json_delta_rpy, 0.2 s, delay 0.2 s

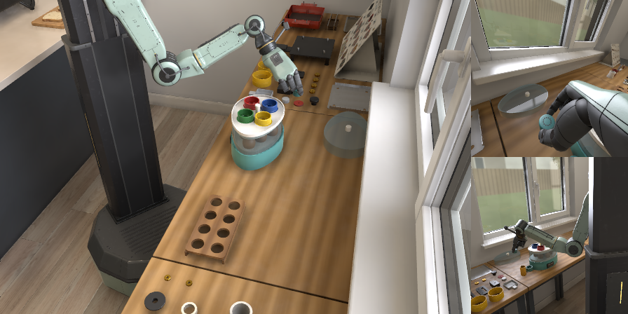R 392 510 158, 12 43 -89, 96 -29 -1, 19, tips 20 30 148, 20 81 150, 8 54 76, -13 52 67. Base. Camera 1420 -423 957, -65 42 -63, 55 83 -1

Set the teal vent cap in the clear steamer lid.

{"arm": {"position": {"x": 45.2, "y": 22.4, "z": -8.8}, "rotation": {"roll": -0.2, "pitch": -0.3, "yaw": -0.8}, "grip": 0.03}}
